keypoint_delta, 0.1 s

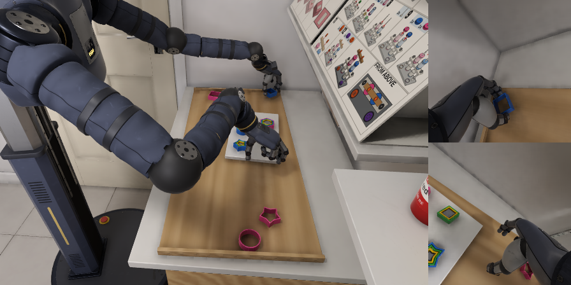R 149 579 666, 0 100 1, 100 0 -10, 74, tips 15 2 125, 24 91 125, 6 92 126, -10 40 64, -22 40 58. L 251 620 1161, 0 100 0, -84 0 -54, 37, tips 15 -19 124, 24 -71 126, 7 -71 126, -10 -40 64, -21 -39 58. Base. Camera 660, 0 62 79, 100 0 0

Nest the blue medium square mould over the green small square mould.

R487500446496500498505500501t500500500i500500500m500500500r500500502l501500501 L497473493513501508488501491t501488498i499506499m499507498r500500497l501500499 B500500500
